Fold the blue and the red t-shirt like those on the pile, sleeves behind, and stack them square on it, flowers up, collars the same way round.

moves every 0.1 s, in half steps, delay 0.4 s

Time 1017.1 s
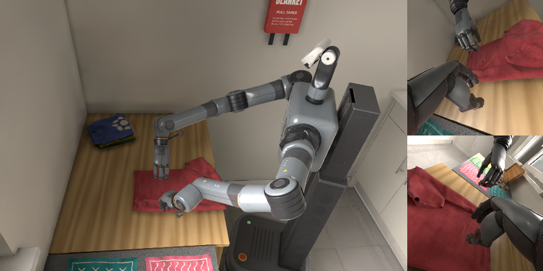C540 R473762495500600500504500400038t517520623i526574624m506574624r485574621e549697550 L486758443500600500562500421037t517480623i526426625m506426624r485426621e563660384

R527500536500504500500t500502500i500499500m500499500 L480500520t500499500i500502500r500502500
R535500543500506500500t500504500i500498500m500499500 L475500527500502500500t500495500i500502500
R545504550500508500500t501511498i500494499m500496499 L469502534t501487498i499507499m500504499
R548504553499508498500t500502500i500499500m500499500 L463504539500502500500t500499500i500501500m500500501
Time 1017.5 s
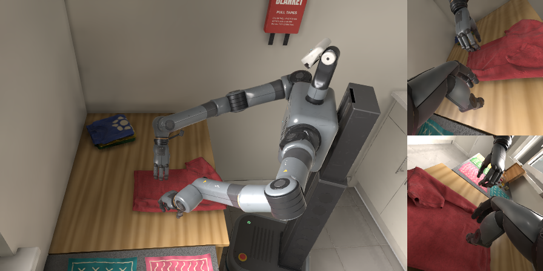C540 R473762495500600500503500400037t517520623i526574624m506574624r485573621e550698553 L486758443500600500562500421037t517480623i526427625m506426624r485426621e563660384

R548504553499508498500t500496501 L460506542t500493499i500504500m500503500
R546502552500508500500 L459506545501504502500t499507502i500496501m500500501
R544504548500508500500 L457506550
R541506547499506498500t500498500e539508557 L456508553498504501500t500506501m500499500
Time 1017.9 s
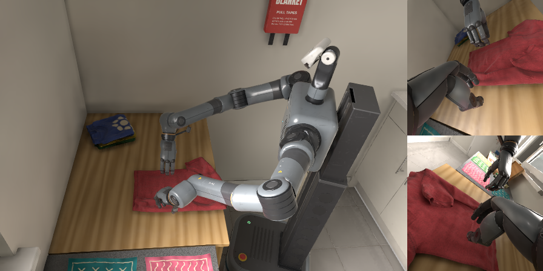C540 R480762504499600500499500400028t517526623i526570624m506571624r485572621e555707572 L481759448500600500561500421029t517475623i526430624m506428624r485428621e558664386

R539506546499506498500 L454510558500506500500
R537506543500506500500 L453510561500506500500
R536508541502506499500 L456510562500504500500
R533508538501508497500 L454510563501504502500e453522552
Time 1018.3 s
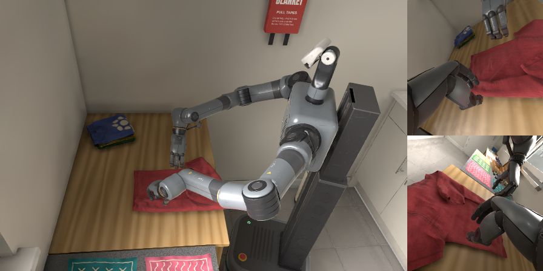C540 R491763516499600500492500400031t517523624i526571624m506571624r485572621e565713587 L472760458500600500559500419029t517475624i526430625m506429625r485428621e549671391

R528508533499506498500 L456512562499504503500e457522555
R527510530500506500500 L458512563499504503500
R525510526 L460512562501504502500
R525510526500504500500 L462512561501504502500
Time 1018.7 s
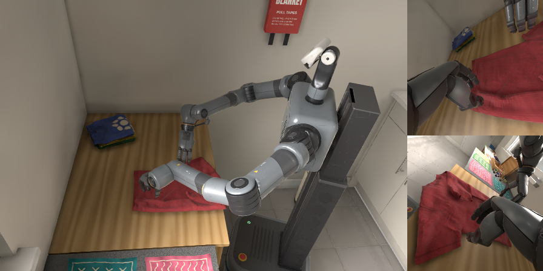C540 R499765525499600500487500401032t517522624i526571624m506571624r485572621e574714598 L461762472501600500556500417032t517477624i526429625m506429624r485428621e538678400

R522510525500504500500 L463514563500504500500
R519510522500504500500 L464516565500504500500
R518510520499504498500 L464516565501504502500
R517512519499504498500 L465516562499504503500
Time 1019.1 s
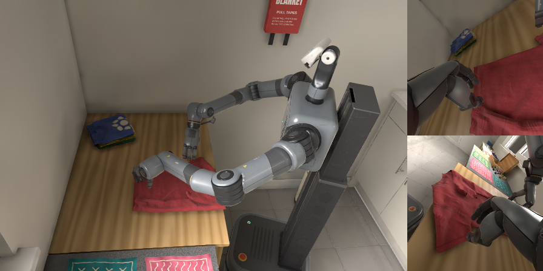C540 R505767532500600500483500401032t517522624i526571624m506571624r485572621e581715604 L452765485500600500553500415032t517477624i526429625m506429624r485428621e529684412

R515512513 L469514558
R511510510500502500500 L475512551501502502500
R508508507 L480510538501502502500
R506504504502502499500 L487508525
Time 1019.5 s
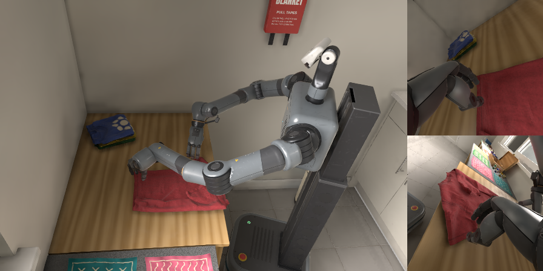C540 R509769537500600500480500402032t517522624i526571624m506571624r485572621e587715608 L444768499501600500550500414032t517477624i526429625m506429624r485428621e523690428

R503502501 L494504511
L497500503
hold
L501498502500502500500
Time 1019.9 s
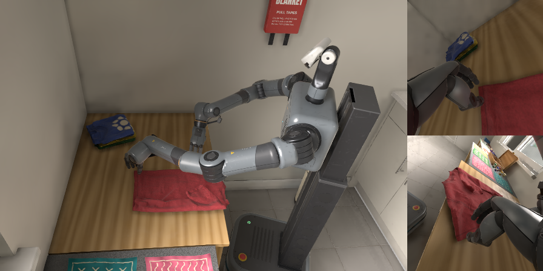C540 R512772540500600499478499402032t517522624i526571624m506571624r485572621e590716610 L438771510500600500549500413032t517477624i526429625m506429624r485428621e521695445

hold
hold
R501510497 L502510499
R500520496 L504520498
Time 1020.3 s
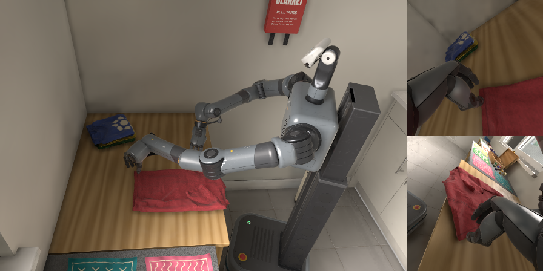C540 R512772540500600500478500403032t517522624i526571624m506571624r485572621e590716610 L438772512500600500549500413032t517477624i526429625m506429624r485428621e521695448

R500524496 L504524500
R500524496 L503524501
R502524495 L503524503
R502524495 L505522502
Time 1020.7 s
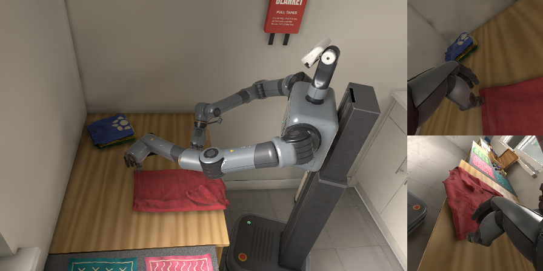C540 R512773540500600500478500403032t517522624i526571624m506571624r485572621e590716609 L438773512500600500548500412032t517477624i526429625m506429624r485428621e521696449

R501518497 L502516499
R500512500 L500512500
R500508500 L500508500
R500506500 L501506502
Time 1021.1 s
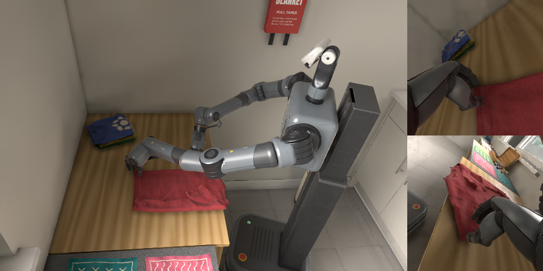C540 R512778538501600500478500403032t517522624i526571624m506571624r485572621e590718608 L439778512500600500548500412032t517477624i526429625m506429624r485428621e522699451

R500506500 L500508500
R500508500 L500508500
L502508499
hold
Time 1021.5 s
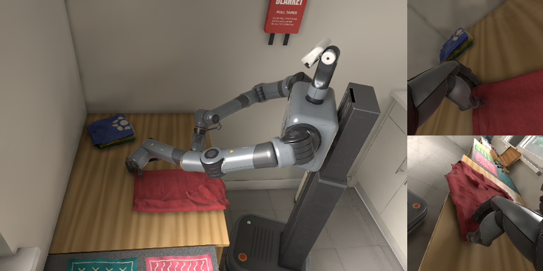C540 R512781538500600500478500403032t517522624i526571624m506571624r485572621e590719607 L439781512500600500548500412032t517477624i526429625m506429624r485428621e523700453

hold
R499506498t500503500i500499500m500498500r500497500 L501508497t500496500i500503500m500502501r500502500
R498506496t500505500i500496500m500496500r500495500 L502508495t500494500i500505500m500504500r500505500
R498506495m500496500r500495500 L504508494
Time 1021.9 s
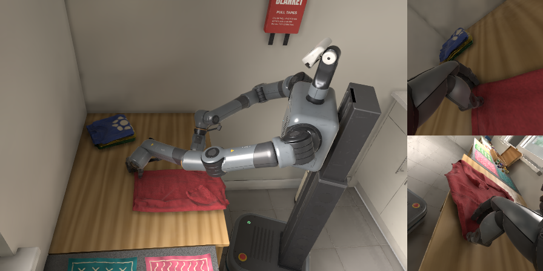C540 R512782538500600500478500403032t517522624i526571624m506571624r485572621e590719606 L439781512500600500548500412032t517478624i526429625m506429624r485428621e523701455

R498506495t500505500i500497500m500496500r500495500 L503508492t501495500i500505500m500505500r500504500
R499506494t500505500i500496500m500496500r500495500 L504508494t500495500i500505500m500504500r500504500
R499506494t500505500m500496500r500495500 L504508494i500505500m500504500r500504500e496496486
R499506494t500505500i500497501m500496501r500495500 L504508494t500496500i499505500m500505500r500504500
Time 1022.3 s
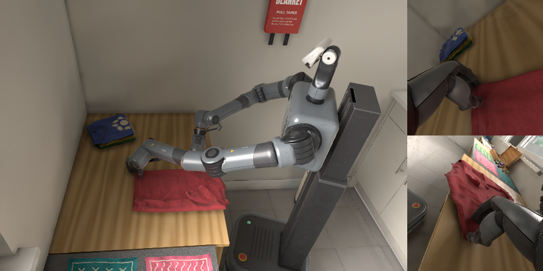C540 R512782538500600501478501403030t517523624i526569624m506570624r485569621e590720606 L439781512500600500548500412029t516476624i525431625m506431624r485430621e523701454

R499506494t501506499i500496500m500496500r500495500 L502508495t501495500i499506500r500505500
R499506494t501506500i500496500m500495500r500494500 L501508493i499506500m500504500r500504500
R499508494t501506500i500495500m500495500r500494500 L503508492t501495500i499506500m500504500r500505500
R498506495i500496500m500495500r501494500 L504508494t500495500i499506500m500504501r500505500
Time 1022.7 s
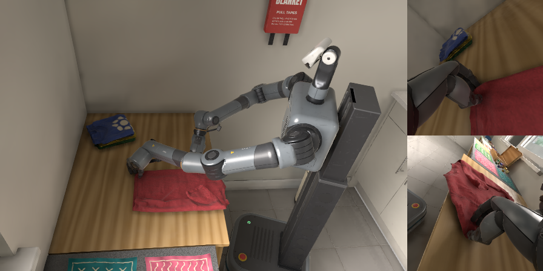C540 R512782537500600501478501403021t516527624i525565624m506565624r486563621e589720606 L440781511500600500548500412018t516471624i525437625m506436624r486436621e522700451

R498508495t500506500i500495500m500495500r501494500 L504508494t500496500i499507499m500504500r500505500
Rt500506500i500495500m500495500r501494500 Lt500495500i499507499m500505500r500505500
Rt500506500i500495500m500495500r501494500 Lt500494500m500505500r500505500
Rt500507499i500495500m500495500 Lt500495500i500503499m500505500r500505500
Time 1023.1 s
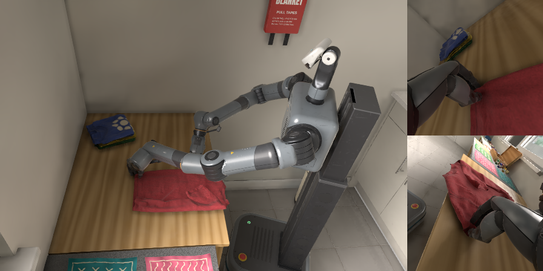C540 R511782535500600501478501403011t517532624i525560625m506559625r487557621e589720605 L440781510500600500548500412007t517466624i524444625m506441624r486441621e522699449

Rt500508499i499494499m500494499 Lt501498499m500506499r500505500
Rt500503499i499494499m500494499 Lt501488496i499508497m500504498r500504500
Rt501511497i500494498m500496498 Lt503476491i499515494m500507496
R501508502t503525490i499487494m500493496 Lt505464484i498522491m500510495
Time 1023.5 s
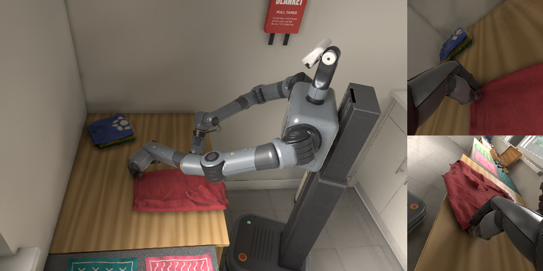C540 R511782535500600500478500403001t516537624i524555625m506554625r487550622e588720605 L440781510499600500548500412001t516464624i524447626m506445625r487447621e522699448

Rt505536483i498481491m500490494 Lt506462482i498523489m500511494
Rt506538481i498480490m500489494
hold
Rt506536482
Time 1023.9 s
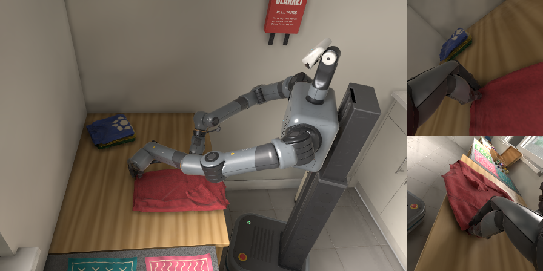C540 R511782535500600500478500403000t516537625i524551625m506551625r487547621e588720605 L440781510499600500548500412000t516463624i524448625m506446625r487452621e522699448

hold
hold
hold
hold
hold
